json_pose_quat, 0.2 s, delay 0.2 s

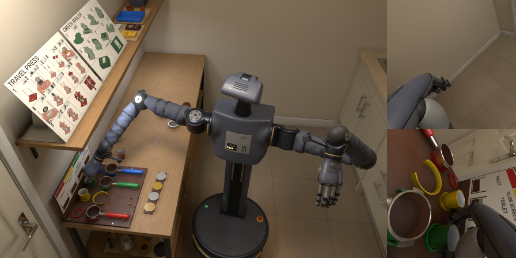R 309 -777 57, -1 -47 -88, 100 -1 0, 43, tips 16 17 124, 24 75 125, 7 75 125, -10 42 56, -22 41 51. L 420 351 485, 0 0 -100, -100 0 0, 96, tips 15 12 123, 21 -106 124, 4 -106 125, -13 -107 122, -28 -104 102. Base. Camera 1251 115 1440, -72 -22 -66, -28 96 -1
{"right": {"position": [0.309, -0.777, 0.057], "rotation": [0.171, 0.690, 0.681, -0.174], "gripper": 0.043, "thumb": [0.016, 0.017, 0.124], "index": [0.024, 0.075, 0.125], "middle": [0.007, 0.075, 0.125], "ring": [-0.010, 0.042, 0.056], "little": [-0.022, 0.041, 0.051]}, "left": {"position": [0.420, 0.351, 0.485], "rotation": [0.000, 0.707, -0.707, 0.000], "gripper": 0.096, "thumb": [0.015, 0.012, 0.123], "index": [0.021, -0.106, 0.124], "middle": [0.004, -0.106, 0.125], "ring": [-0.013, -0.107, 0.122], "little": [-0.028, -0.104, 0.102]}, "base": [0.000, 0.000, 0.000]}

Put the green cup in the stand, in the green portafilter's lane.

{"right": {"position": [0.309, -0.776, 0.058], "gripper": 0.049, "thumb": [0.016, 0.013, 0.124], "index": [0.024, 0.078, 0.125], "middle": [0.007, 0.079, 0.125], "little": [-0.021, 0.041, 0.052]}}
